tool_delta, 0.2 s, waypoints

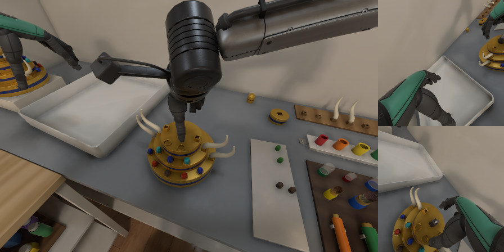R -14 255 263, 0 100 -1, -5 1 100, 81, tips 15 1 125, 23 95 126, 6 99 125, -10 40 66, -22 39 60. L -326 182 346, 0 100 0, -57 0 -82, 96, tips 15 12 123, 21 -106 124, 4 -106 125, -13 -107 122, -28 -104 102. Base. Head -3 31. Camera 405, 1 72 70, 100 -1 0

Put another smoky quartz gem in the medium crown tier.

R485494494500501481484t500510500i500492499m500488500r500500500l500500500 L501500500500500500500 B500500500
